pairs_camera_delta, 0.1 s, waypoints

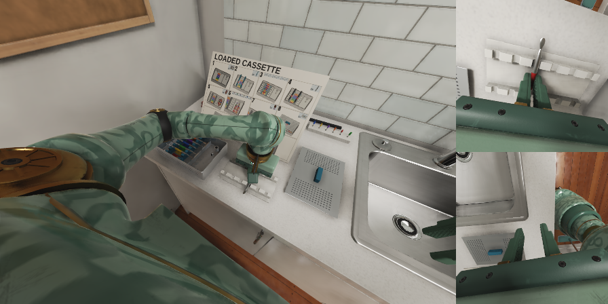R 358 156 256, 0 64 77, -41 70 -58, 30. L 82 84 508, 0 64 77, -87 -38 32, 6. Base. Head 34 50. Camera 465, 0 -64 -77

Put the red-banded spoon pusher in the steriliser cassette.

R: position x=+0 y=-1 z=+0 rotation rx=-0.1 ry=-0.5 rz=-0.3 | L: position x=+0 y=-13 z=-15 rotation rx=+0.0 ry=+0.2 rz=+0.7 grip=-6 | base forward=-1 left=+0 turn_left=+0.0
